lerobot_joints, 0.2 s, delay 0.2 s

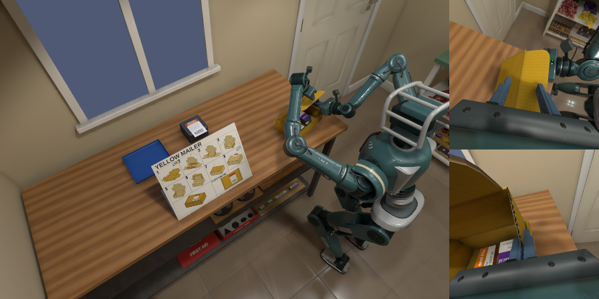R joints 131 22 -132 128 -146 72 127, 520 -95 963, 94 1 -35, 0 -100 -3, 2. L joints 107 23 -74 73 -62 85 -31, 507 6 1092, 3 -59 -81, -100 -2 -2, 51. Torso joints 260. Base. Camera -66 1029 2095, 48 -38 -79, -67 -74 -5
{"right_j1.pos": 131.0, "right_j2.pos": 22.2, "right_j3.pos": -131.8, "right_j4.pos": 127.6, "right_j5.pos": -146.1, "right_j6.pos": 72.1, "right_j7.pos": 127.2, "right_grip.pos": 2, "left_j1.pos": 106.8, "left_j2.pos": 23.1, "left_j3.pos": -73.6, "left_j4.pos": 72.8, "left_j5.pos": -62.0, "left_j6.pos": 85.2, "left_j7.pos": -31.1, "left_grip.pos": 47, "t1.pos": 259.8, "forward.pos": 0.0, "left.pos": 0.0, "turn_left.pos": 0.0}

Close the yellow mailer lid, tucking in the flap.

{"right_j1.pos": 131.3, "right_j2.pos": 22.1, "right_j3.pos": -131.6, "right_j4.pos": 126.9, "right_j5.pos": -144.4, "right_j6.pos": 71.5, "right_j7.pos": 126.2, "right_grip.pos": 0, "left_j1.pos": 102.4, "left_j2.pos": 24.7, "left_j3.pos": -74.7, "left_j4.pos": 76.1, "left_j5.pos": -62.4, "left_j6.pos": 83.0, "left_j7.pos": -30.6, "left_grip.pos": 53, "t1.pos": 259.7, "forward.pos": -0.1, "left.pos": 0.0, "turn_left.pos": 0.0}
